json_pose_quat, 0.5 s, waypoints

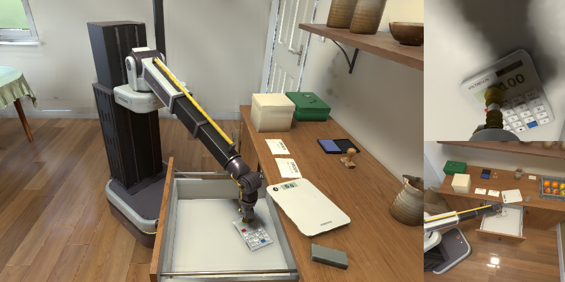R 793 -110 30, 0 1 -100, 61 79 1, 0. Camera 1162 -745 806, -57 65 -50, 74 67 3
{"arm": {"position": [0.793, -0.110, 0.030], "rotation": [0.000, -0.325, -0.946, -0.003], "gripper": 0.000}}

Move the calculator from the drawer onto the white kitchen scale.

{"arm": {"position": [0.792, -0.111, 0.015], "rotation": [0.001, -0.325, -0.946, -0.004]}}
